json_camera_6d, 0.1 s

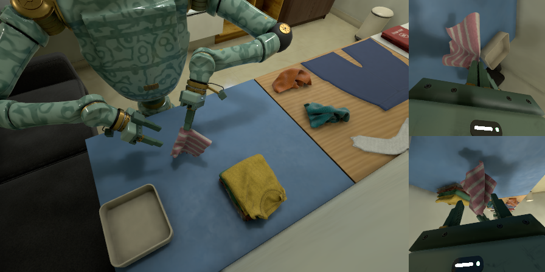R -160 -1 691, 71 34 62, -22 -73 65, 62. L -57 -32 682, -25 91 33, -27 26 -93, 2. Base. Camera 746, 2 -56 -83
{"right": {"position": [-0.160, -0.001, 0.691], "rotation": [-0.666, 0.600, 0.443, -0.220, -0.725, 0.652], "gripper": 0.062}, "left": {"position": [-0.057, -0.032, 0.682], "rotation": [0.931, 0.320, -0.176, -0.265, 0.261, -0.928], "gripper": 0.002}, "base": [0.000, 0.000, 0.000]}

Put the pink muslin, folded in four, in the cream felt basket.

{"right": {"position": [-0.156, 0.003, 0.688], "rotation": [-0.654, 0.597, 0.465, -0.226, -0.740, 0.633], "gripper": 0.062}, "left": {"position": [-0.055, -0.030, 0.681], "rotation": [0.959, 0.249, -0.134, -0.205, 0.285, -0.936], "gripper": 0.000}, "base": [0.000, 0.000, 0.000]}
